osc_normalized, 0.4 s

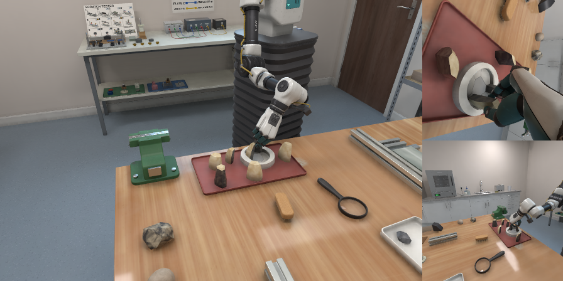R 390 -428 67, -52 -17 -84, 66 -71 -26, 6, tips 15 31 124, 16 59 125, 6 45 63, -10 43 56, -22 42 51. Base. Camera 1084 -1055 660, -72 44 -54, 52 85 -2

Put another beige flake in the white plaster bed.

[-0.010, 0.007, -0.032, 0.000, 0.000, 0.000, 1.00, 0.000, 0.000, 0.000, 0.000, 0.000, 0.000, 0.000, 0.000, 0.000, 0.000, 0.000, 0.000, 0.000, 0.000, 0.000, 0.000, 0.000, 0.000]
